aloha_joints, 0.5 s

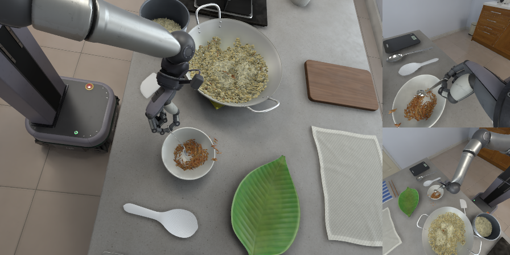R joints 115 28 32 75 93 86 24, 560 -341 136, 48 -49 -73, -84 -49 -22, 0, tips 14 32 90, 17 42 91, 5 38 52, -8 37 47. Torso joints 817. Camera 548 -543 682, 11 37 -92, 98 9 15
[1.999, 0.491, 0.561, 1.308, 1.628, 1.503, 0.417, 0.00, 0.014, 0.032, 0.090, 0.017, 0.042, 0.091, 0.005, 0.038, 0.052, -0.008, 0.037, 0.047, 0.817]

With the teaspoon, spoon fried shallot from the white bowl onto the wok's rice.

[2.000, 0.491, 0.561, 1.308, 1.628, 1.503, 0.418, 0.00, 0.016, 0.039, 0.086, 0.017, 0.036, 0.087, 0.005, 0.038, 0.052, -0.008, 0.036, 0.047, 0.817]
